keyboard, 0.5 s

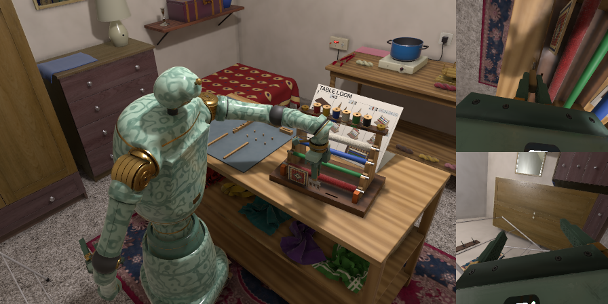R -659 1101 993, -52 -41 75, 10 84 53, 110. L 280 843 1059, -1 100 0, 62 0 78, 13. Base. Camera 1767, -4 56 83, 100 7 0

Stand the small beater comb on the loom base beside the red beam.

L> d61 f21 s2 x13
